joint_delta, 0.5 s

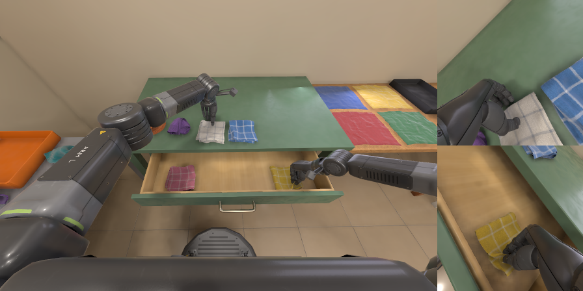R joints 78 70 -119 101 76 -28 11, 363 -351 764, -27 -5 -96, 85 45 -26, 0, tips 15 38 126, 22 51 126, 1 50 127, -13 47 122, -27 49 109. L joints 79 3 -87 44 64 -67 46, 629 27 890, -26 0 -97, -97 -2 26, 35, tips 15 -22 125, 21 -71 126, 4 -72 125, -12 -73 121, -28 -74 109. Torso joints 333. Base. Head 0 52. Camera 75 -3 1417, 60 0 -80, 0 -100 0

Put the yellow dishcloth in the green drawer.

R511494498487536451473500t504536483i497481491m503489494l500500500 L500500500500500500500499t500500500i500500500m500500500r500500500l500500500 B500500500
